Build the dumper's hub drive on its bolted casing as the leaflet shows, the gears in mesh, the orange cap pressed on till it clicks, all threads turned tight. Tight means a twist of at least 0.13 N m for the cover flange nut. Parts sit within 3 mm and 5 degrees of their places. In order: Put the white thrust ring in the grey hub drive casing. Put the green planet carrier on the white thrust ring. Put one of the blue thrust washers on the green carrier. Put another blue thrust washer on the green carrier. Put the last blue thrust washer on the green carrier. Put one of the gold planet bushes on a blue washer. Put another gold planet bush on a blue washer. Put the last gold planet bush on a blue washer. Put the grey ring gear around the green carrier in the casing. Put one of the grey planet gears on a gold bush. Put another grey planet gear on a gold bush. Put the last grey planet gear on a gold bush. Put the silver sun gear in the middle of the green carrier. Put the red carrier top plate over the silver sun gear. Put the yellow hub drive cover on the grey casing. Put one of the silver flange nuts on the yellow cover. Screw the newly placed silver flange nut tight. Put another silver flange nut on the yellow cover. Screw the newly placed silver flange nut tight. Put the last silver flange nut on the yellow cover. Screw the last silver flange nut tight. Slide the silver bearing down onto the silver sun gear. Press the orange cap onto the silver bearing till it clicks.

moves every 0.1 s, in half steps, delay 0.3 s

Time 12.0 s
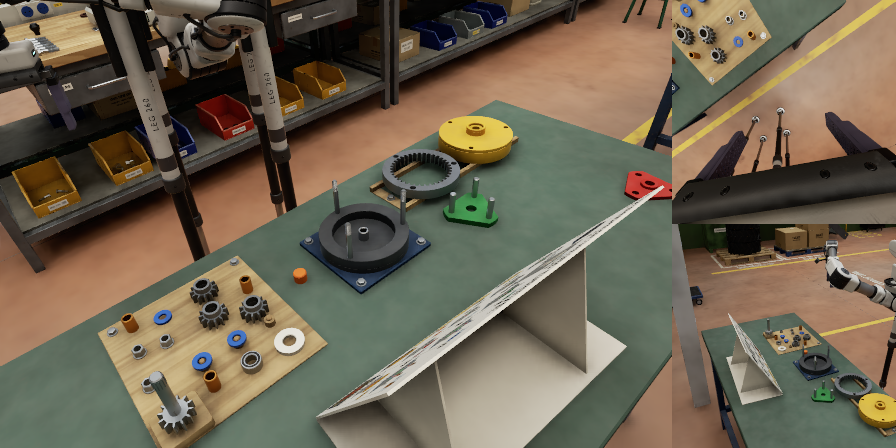C539 R378575410499600500405500467110e462538434

hold
B502499505
B507497517
B515493533
B522490549
B528489560
B530488567
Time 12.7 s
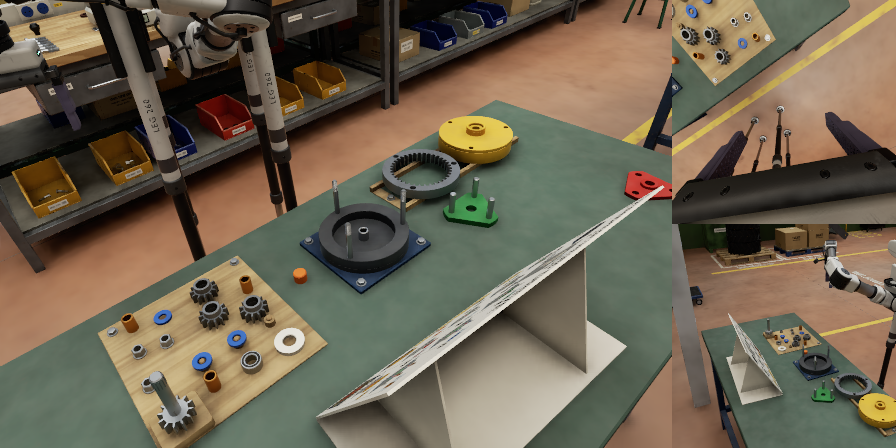C539 R385575407500600500407500463110e468538434

B531488568
B529488565
B526489557
B520492545
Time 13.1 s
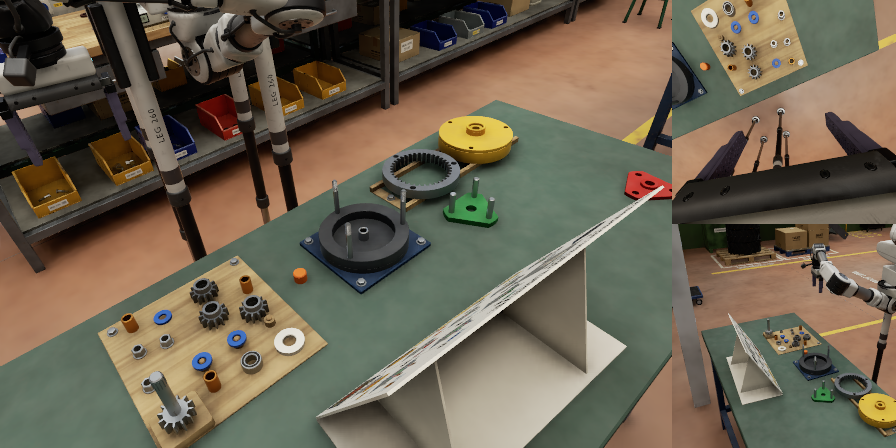C539 R414575393499600500416500446110e490538436

B513495530
hold
hold
hold
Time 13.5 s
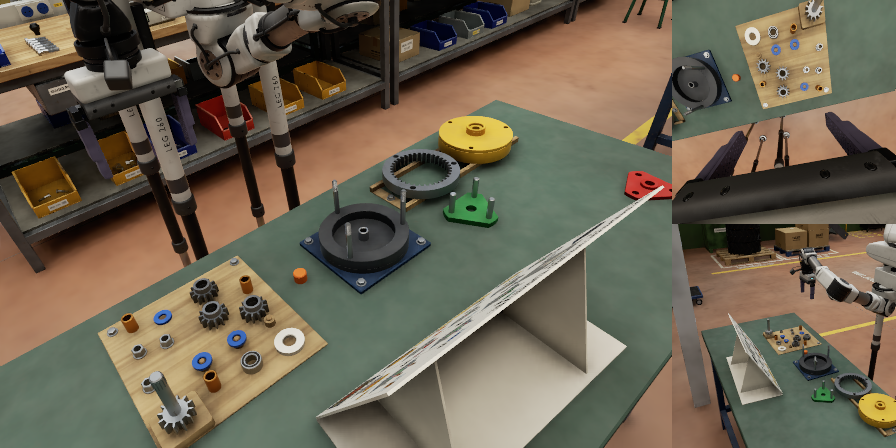C539 R435576386499600500423500436110e504538439

hold
hold
hold
hold
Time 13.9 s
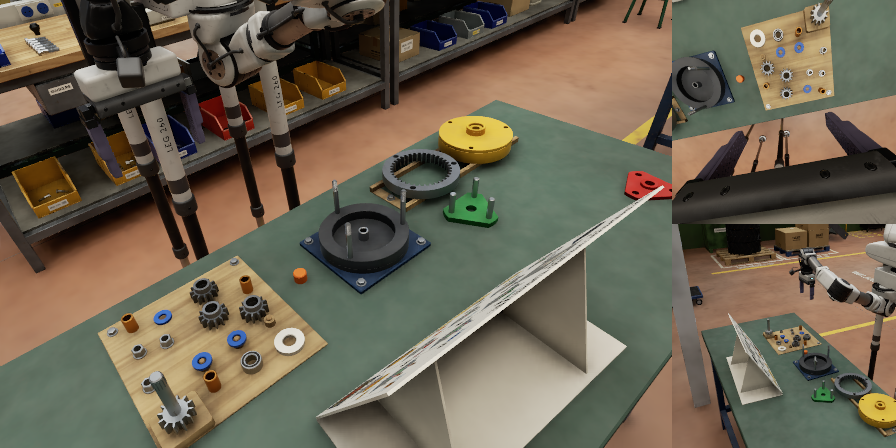C539 R437575387499600500424500435110e506538440

R511518491500498500460
R527540481500496500460
R541560469500494500460
R550572463500494500460
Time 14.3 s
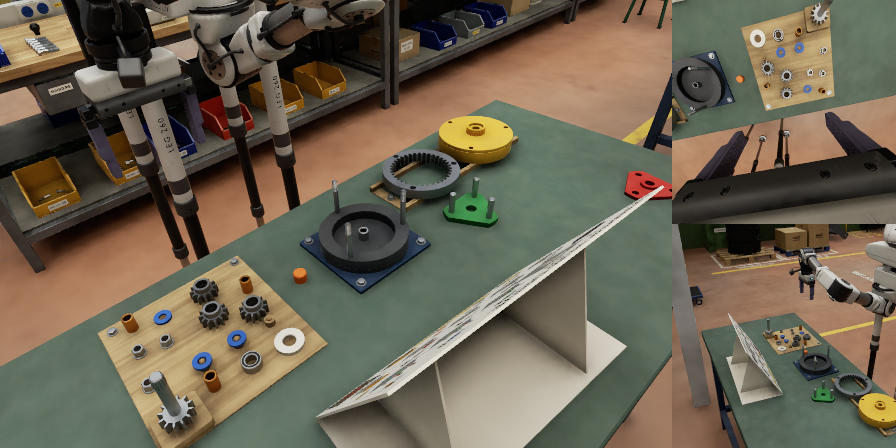C539 R438576386499600500424500435110e507539440

R552578462500492500471
R552580462500490500500
R553580460498490499500
R553580460499490497500
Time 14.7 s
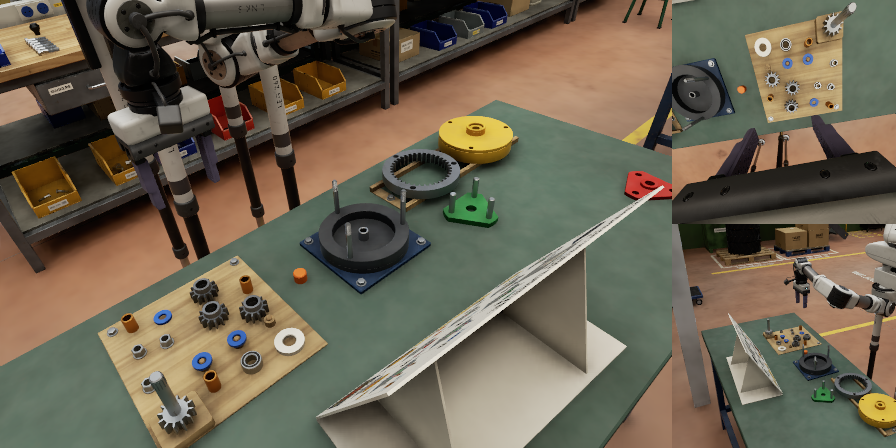C539 R446589380499600500427500432067e510545440

R553578460501490498500
R553578460500492500500
R552580462498492499500
R549582465498492499500
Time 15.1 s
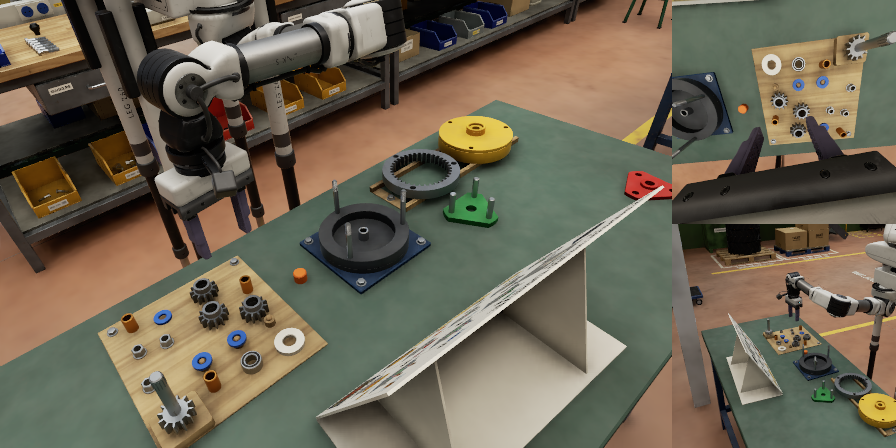C539 R457605372500600500432500427060e514554440

R546584467500492500500
R541582469500492500500
R530570478499492497500
R517552487499492497500
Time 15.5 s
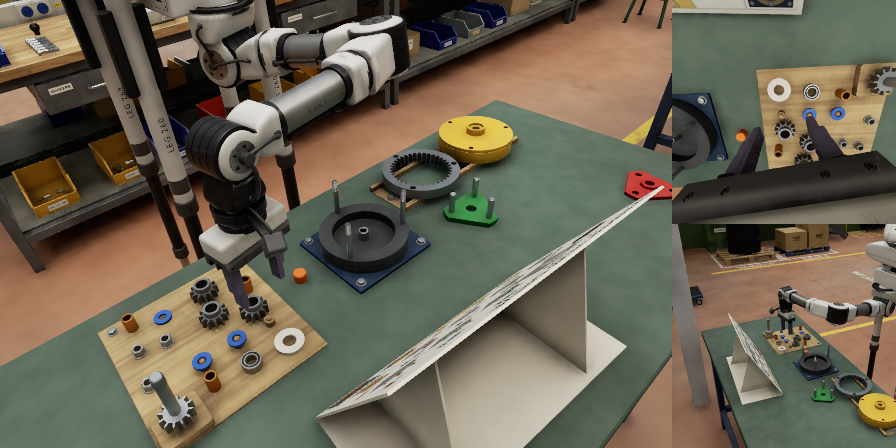C539 R468622364499600500437500423060e516563440

R506528494
hold
hold
hold
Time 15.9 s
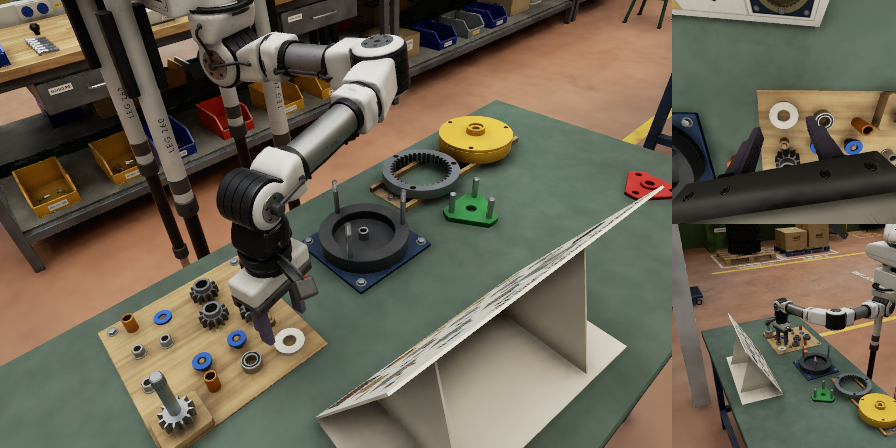C539 R474636360500600500441500419060e516570438

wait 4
R503522499
R503542497499500502500
R503548499
R502538501
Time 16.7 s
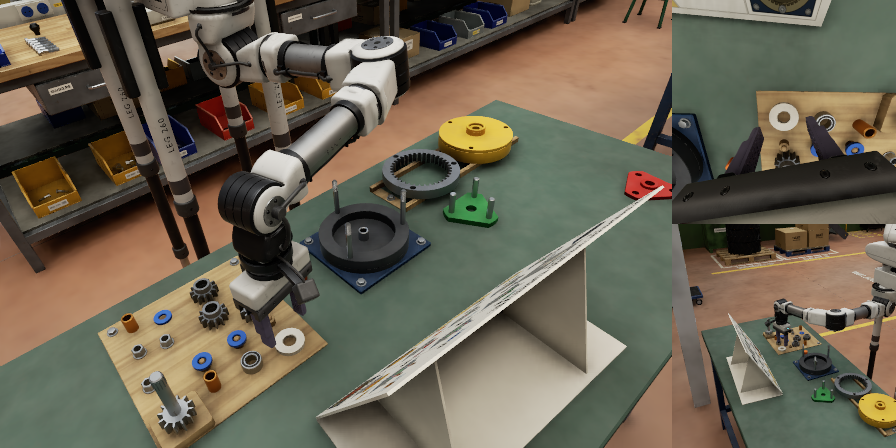C539 R474636360500600500441500419060e516571438

R500520500
hold
hold
R500500500500500500474
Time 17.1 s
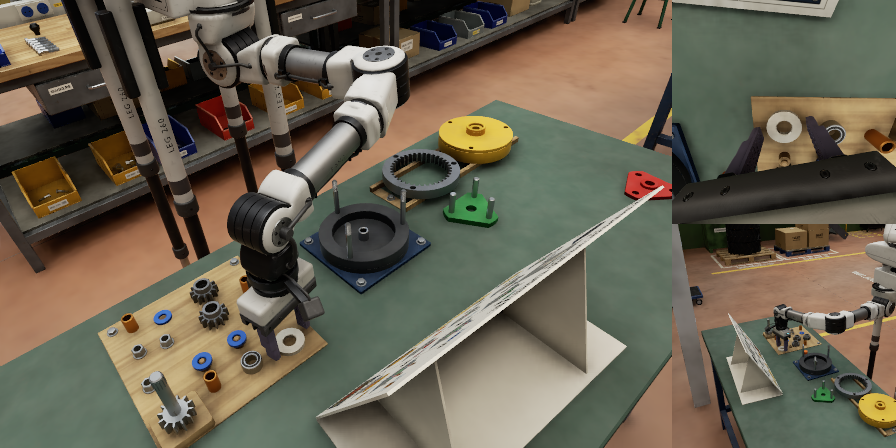C539 R474644359499600500441499419060e516575438

hold
hold
hold
hold
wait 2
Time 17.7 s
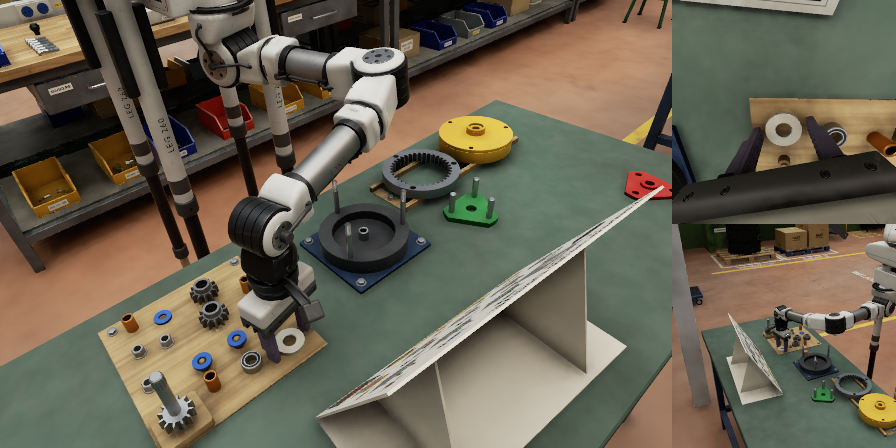C539 R474645359499600500441499419057e516576438

hold
R499476502
R498452506500496500500
R493440527500490500500
R487444555500484500500
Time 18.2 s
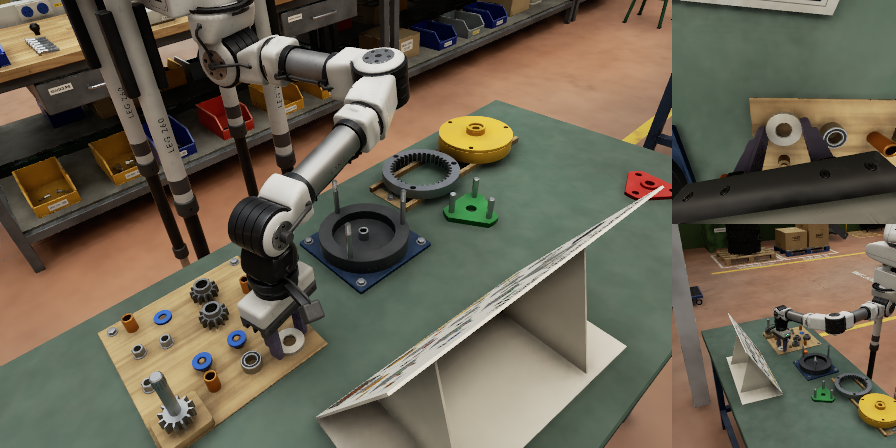C539 R474645359499600500441499419045e516576438

R484460581500480500500
R484476596502478501500
R492486604502476501500
R502488606500472500500
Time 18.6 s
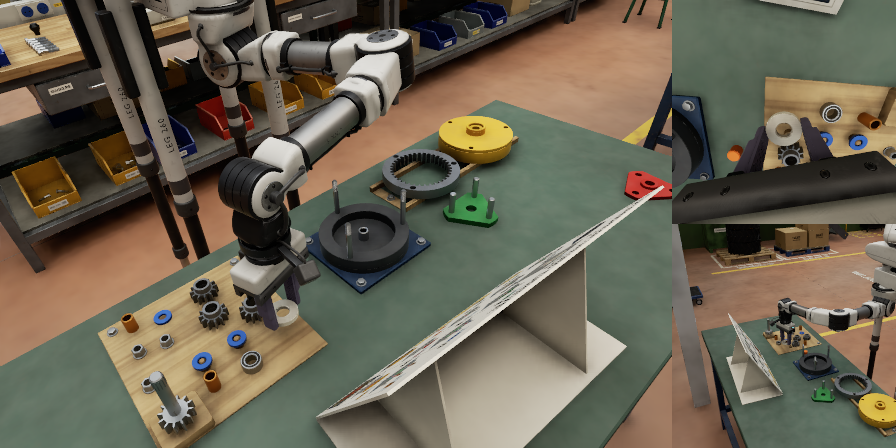C539 R472633370500600499450499413045e520568445

R521488604499468502500
R540486597501466503500
R558486586502466501500
R574488576502468501500
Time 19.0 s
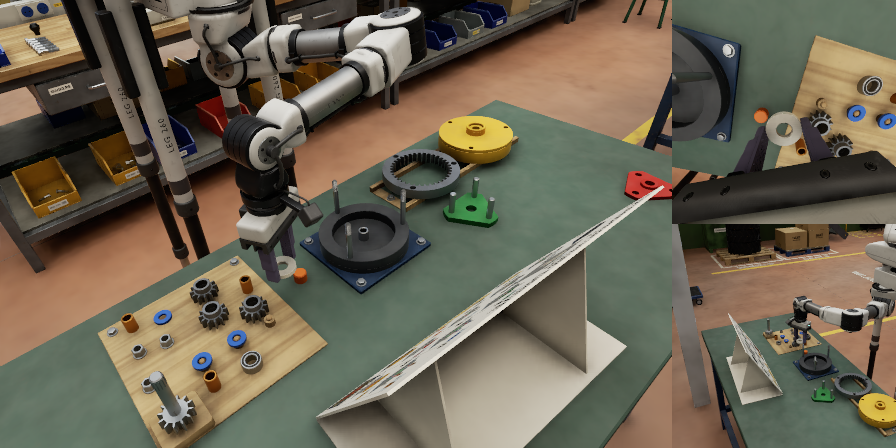C539 R471630389500600499465499406045e525565457

R587490562502470501500
R595490550500474500500
R595498537501478498500
R589510531501482498500
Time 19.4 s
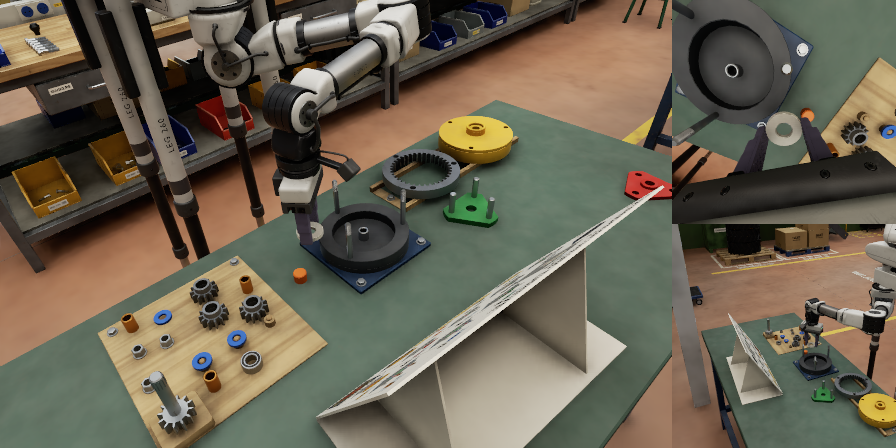C539 R484628406499600500488499401045e531562480

R561528520503486499500
R532536510500490500500
R512526502500494500500
R502510501
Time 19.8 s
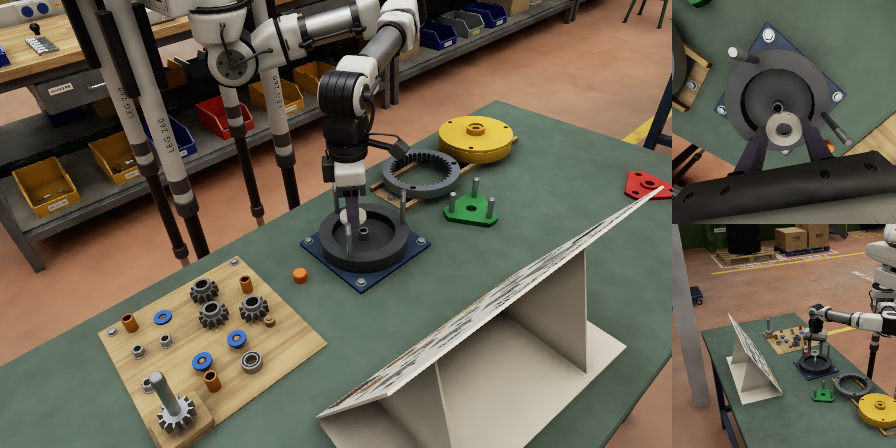C539 R503628414500600500504500400045e531562498

hold
hold
hold
hold
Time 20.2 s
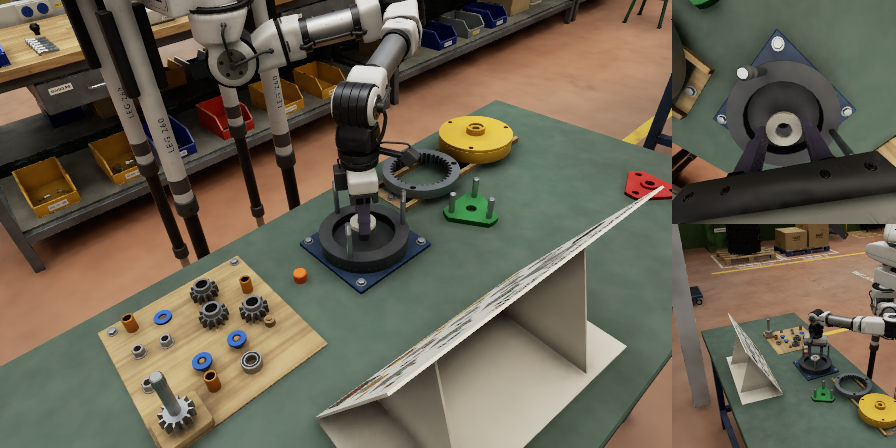C539 R505633415500600500508500400045e531565500

hold
R500510500
R502520501
R502524501
R500524500
R500530500
R500534500e503522499
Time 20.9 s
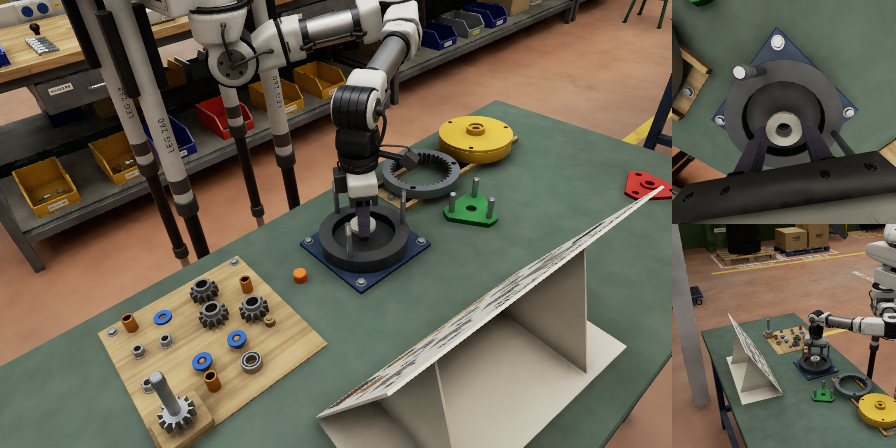C539 R505635415500600500507500400045e531566500

R500522500e502518501
R500508500
hold
hold
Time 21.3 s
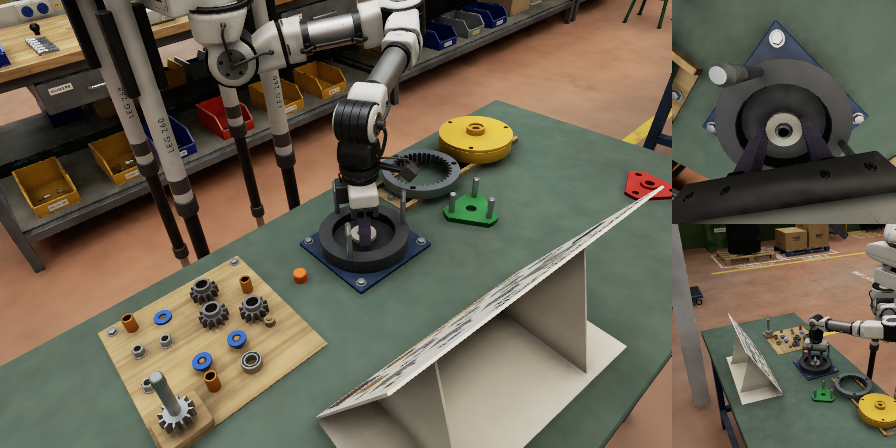C539 R505641415500600500508500400045e532569499

R500502500500500500510
R500502500500500500508
hold
hold
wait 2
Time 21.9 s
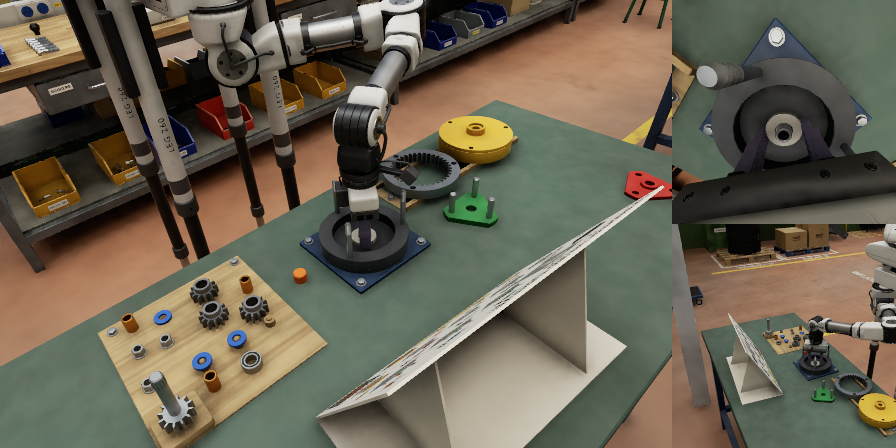C539 R505642415500600500508500400045e532570499

hold
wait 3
R500478500
R500454500
R502436501
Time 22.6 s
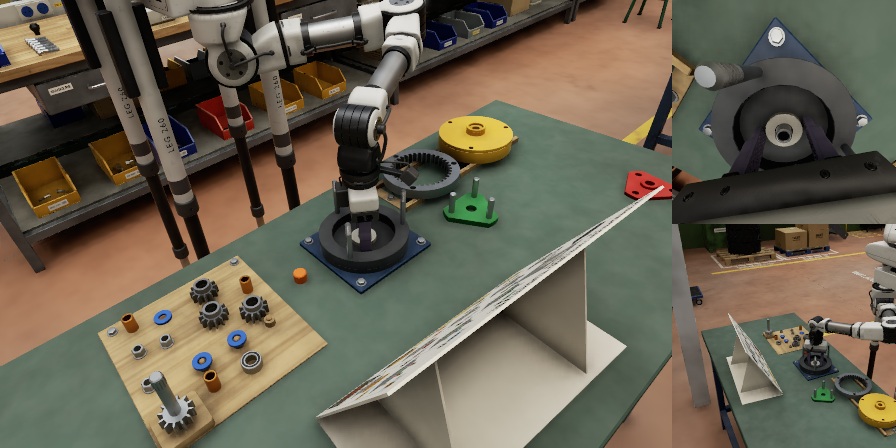C539 R505642415500600500508500400053e532570499

R510428503500498500540
R530422510500496500540
R553424519500496500540
R574438526500496500540
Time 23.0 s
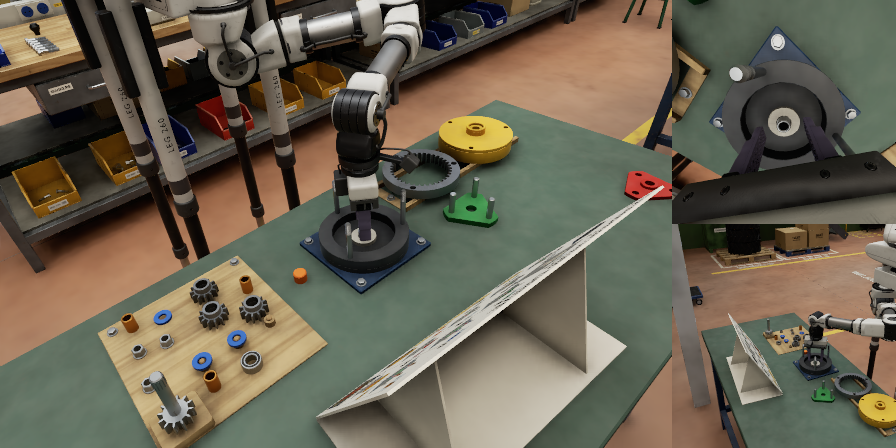C539 R505632415500600500508500400053e531564501

R587458530502496501527
R596474533502496501500
R598486536500496500500
R600494536501496498500
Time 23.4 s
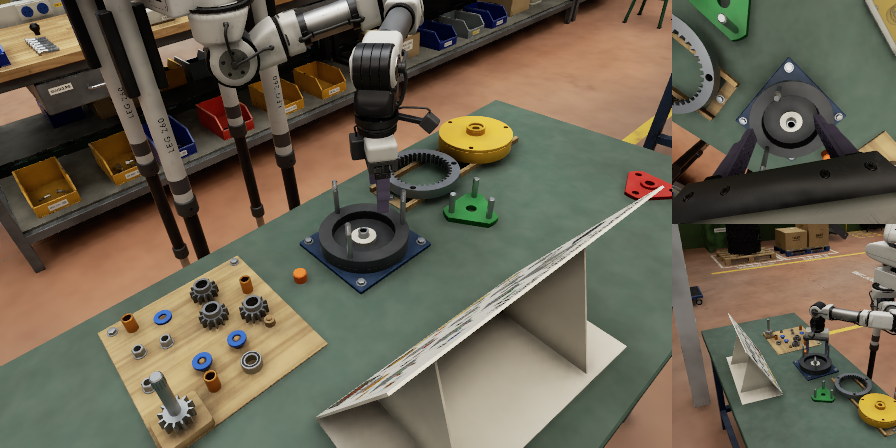C539 R517617419500600500510500401095e528559509

R600498536501496498500
R598504534500496500500
R598508536500496500500
R594518535501496498500
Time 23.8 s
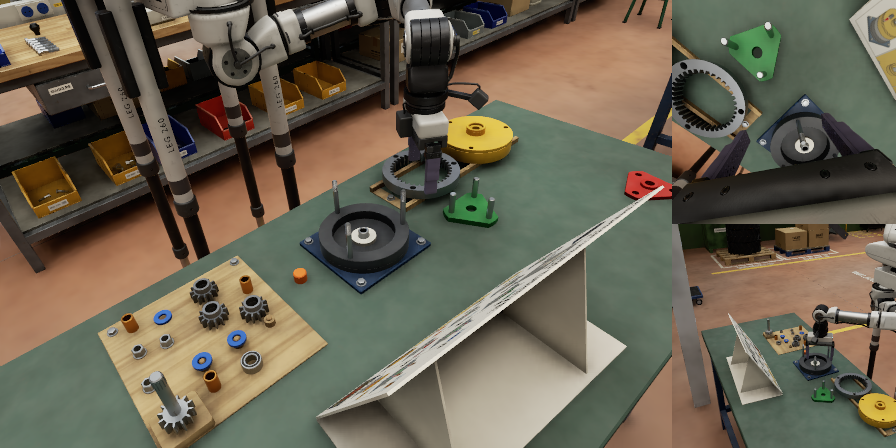C539 R535615426500600500513500401100e527559515

R588528533501496498500
R562538522501496498500
R536540512
R513526504
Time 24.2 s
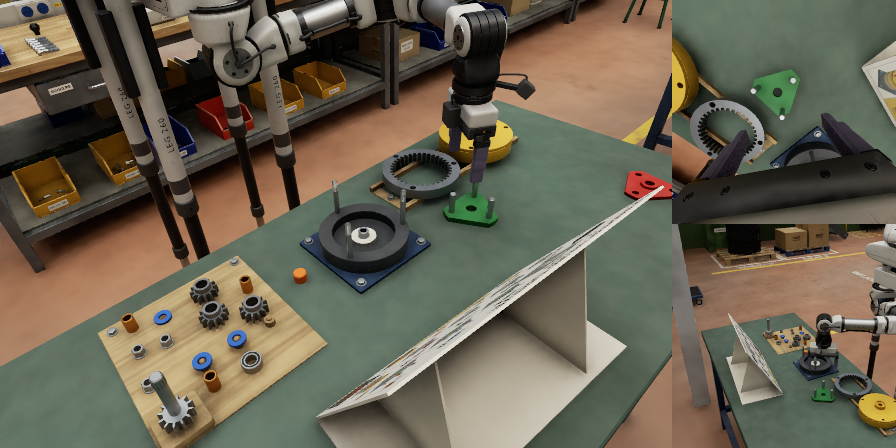C539 R556616433500600500516500401100e527562518

hold
R500500500500498500500
hold
hold
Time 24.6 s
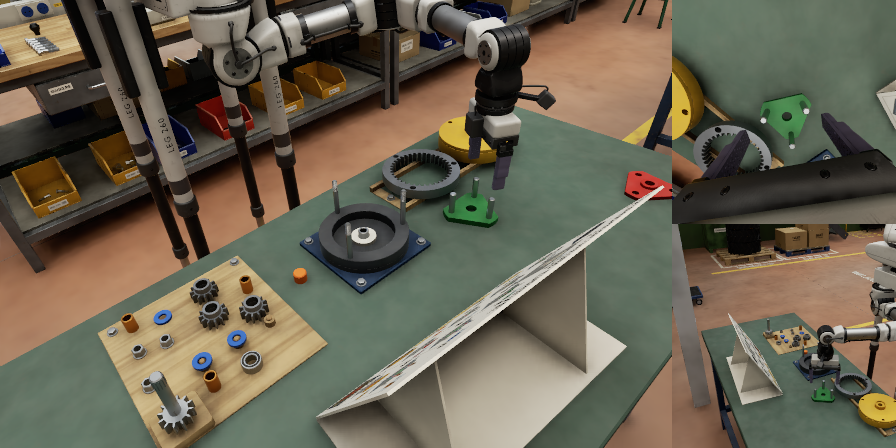C539 R565623436500600500517500401100e527566518

hold
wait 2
R501522498500502500500
R501546496499502502500
R501560498
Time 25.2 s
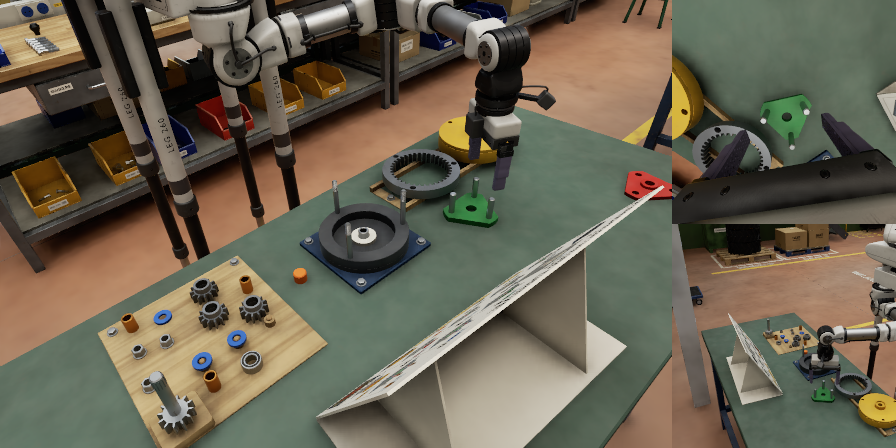C539 R565623436500600500518500402100e527566518

R501558498
R500550500
R500536500
R500520500
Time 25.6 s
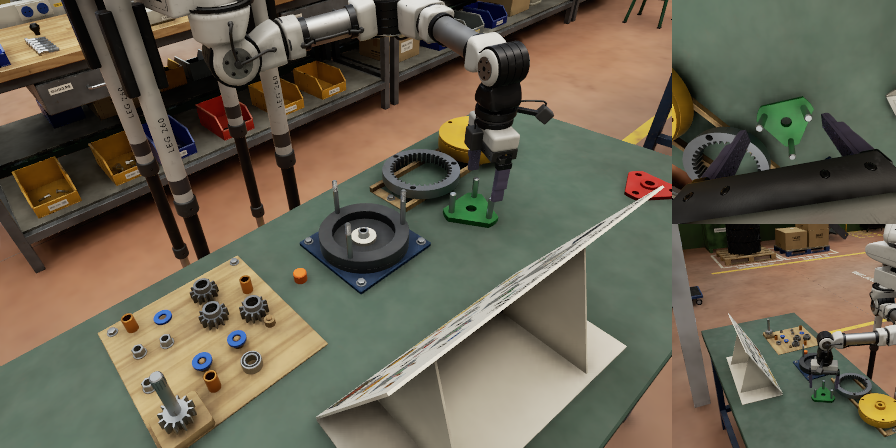C539 R565631436499600499517500402100e528570517

hold
R500500500
R500500500500500500473
hold
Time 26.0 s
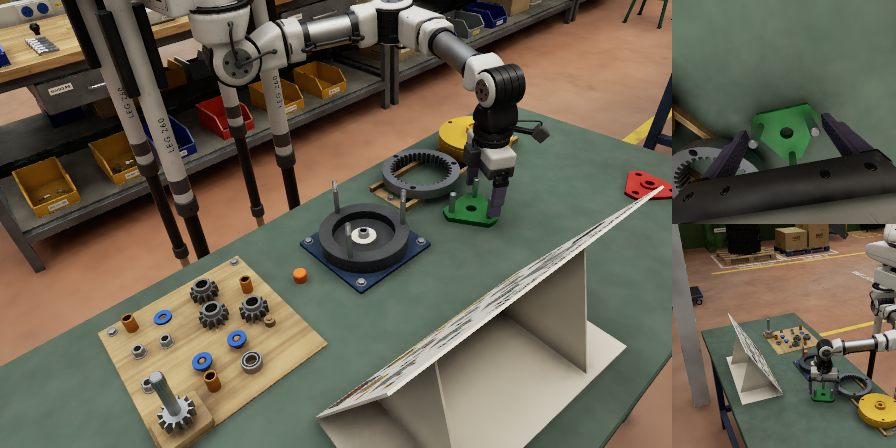C539 R565639436499600500517500402100e528574517

hold
hold
hold
hold
hold
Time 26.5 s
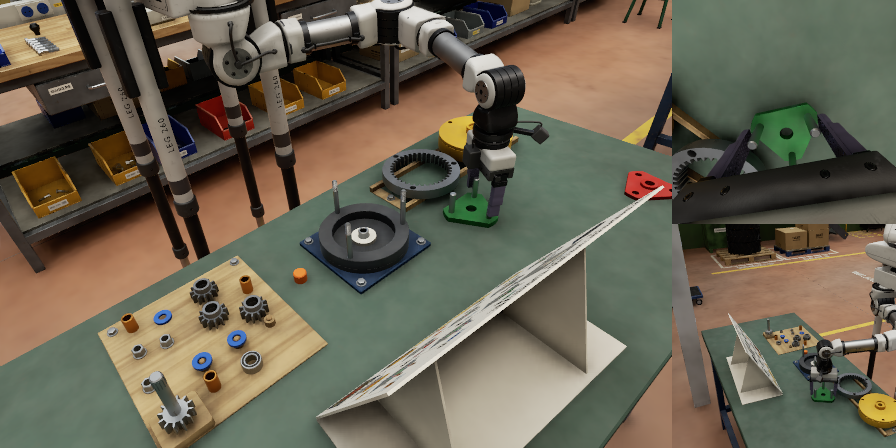C539 R565639436499600500517500402085e528574517

hold
R500476500e500496500
R500450500
R500430500
R498420499
R489412503
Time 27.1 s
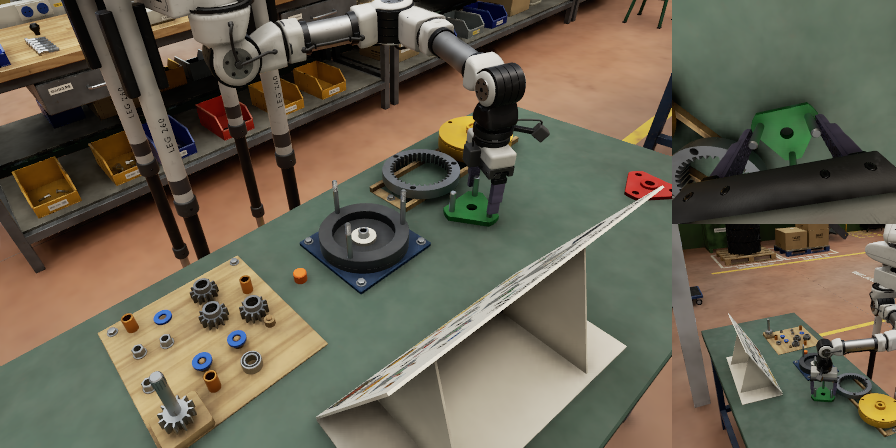C539 R565637436499600500517500402085e528574517

R473408504
R441422506
R414444506
R399460501500500500500
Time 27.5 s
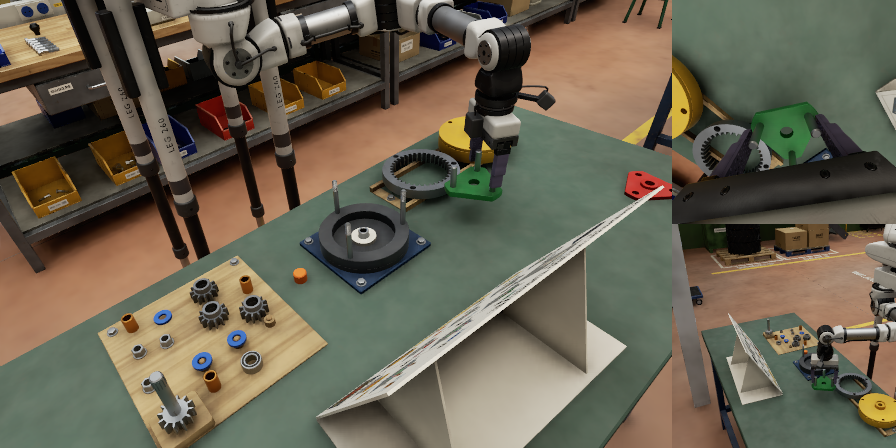C539 R564621436499600500517500402085e527566518

R395464493
R395464481
R397464469
R402466453
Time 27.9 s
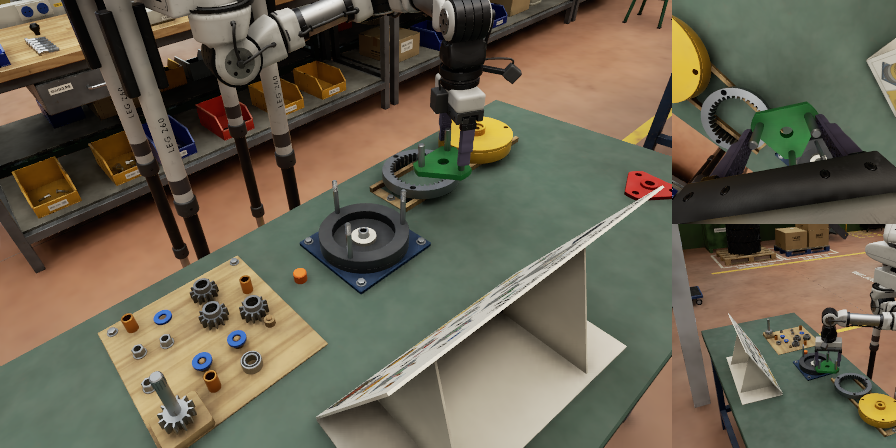C539 R546610437500600500517500402085e524559523

R408466445
R418470440497500501500
R433480441
R451516450500500500500
